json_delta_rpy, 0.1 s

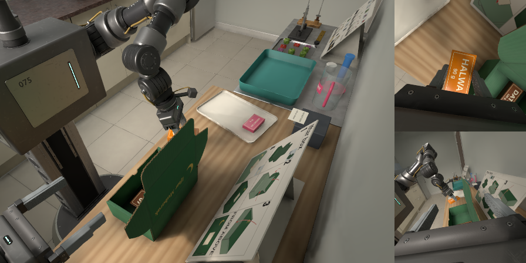R 535 -231 314, 12 99 -8, 99 -12 1, 110. L 488 171 119, 32 16 -93, 43 -90 -1, 54. Base. Camera 843 -318 724, -37 60 -71, 85 52 0

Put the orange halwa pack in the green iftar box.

{"left": {"position": {"x": 3.5, "y": -22.7, "z": 0.1}, "rotation": {"roll": -0.2, "pitch": -0.1, "yaw": -4.0}, "grip": 0.40}}
